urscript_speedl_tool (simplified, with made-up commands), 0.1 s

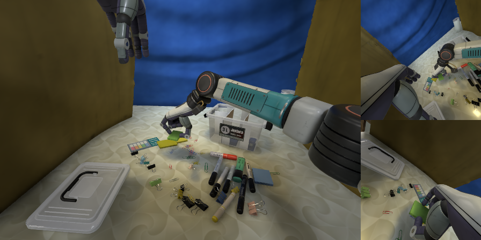R -16 289 523, -3 100 6, -90 -5 43, 12, tips 17 25 104, 17 71 105, 7 32 70, -8 29 64, -17 31 57. L -87 12 348, 0 100 0, -8 0 -100, 93, tips 15 10 122, 21 -103 119, 4 -105 123, -13 -106 119, -28 -102 98. Camera 376, 0 40 92, 100 0 0

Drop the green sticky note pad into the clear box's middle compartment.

right: speedl(in_tool([-0.110, -0.061, -0.084, -0.09, -0.10, 0.70]), a=5)
right: rq_move(253)
right: set_thumb([0.000, 0.000, 0.000])
right: set_index([0.000, 0.000, 0.000])
right: set_middle([0.000, 0.000, 0.000])
right: set_ring([0.000, 0.000, 0.000])
right: set_little([0.000, 0.000, 0.000])
left: speedl(in_tool([0.000, 0.000, 0.000, 0.00, 0.00, 0.00]), a=5)
left: rq_move(0)
left: set_thumb([0.000, 0.000, 0.000])
left: set_index([0.000, 0.000, 0.000])
left: set_middle([0.000, 0.000, 0.000])
left: set_ring([0.000, 0.000, 0.000])
left: set_little([0.000, 0.000, 0.000])
